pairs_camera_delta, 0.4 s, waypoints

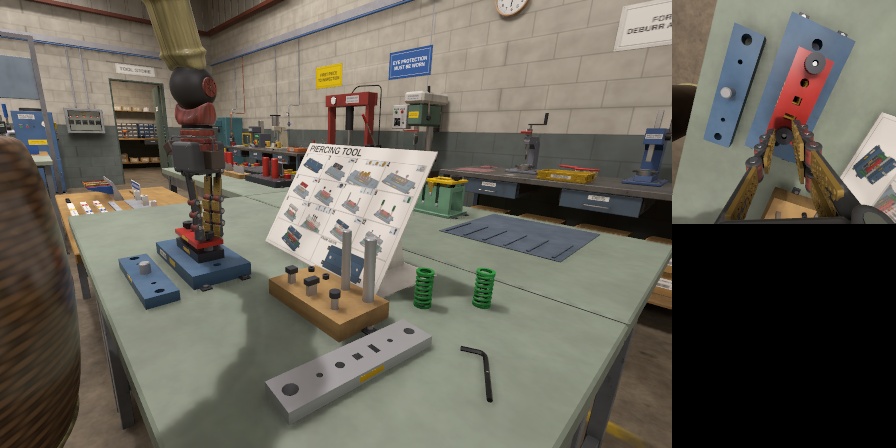R -273 10 711, -1 96 27, 42 -24 88, 26. Base. Camera 1178, 2 -96 -26

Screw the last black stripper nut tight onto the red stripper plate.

position x=+0 y=+0 z=-1 rotation rx=-0.4 ry=+49.8 rz=+14.0 grip=-6 | base forward=+0 left=+0 turn_left=+0.0
